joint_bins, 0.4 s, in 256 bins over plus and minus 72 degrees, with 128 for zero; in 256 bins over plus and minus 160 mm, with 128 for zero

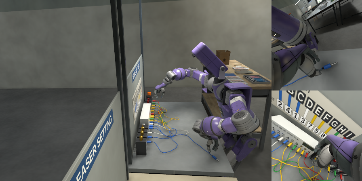R joints 117 86 -86 124 65 -71 52, 462 -349 224, 0 0 -100, 98 -18 0, 27, tips 15 26 124, 23 68 126, 6 67 126, -10 40 66. L joints 115 76 -123 131 105 -77 -108, 210 259 52, -2 4 -100, 91 41 0, 26, tips 14 -26 124, 24 -68 126, 6 -67 125, -10 -40 66. Torso joints 444. Base. Camera 745 1429 899, -4 -95 -32, -100 6 -5

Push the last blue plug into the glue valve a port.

128 128 128 128 128 128 128 72 128 128 128 128 128 128 128 128 128 128 128 128 124 128 126 125 124 129 123 70 128 128 128 128 128 128 128 128 128 128 128 128 128 128 128 128
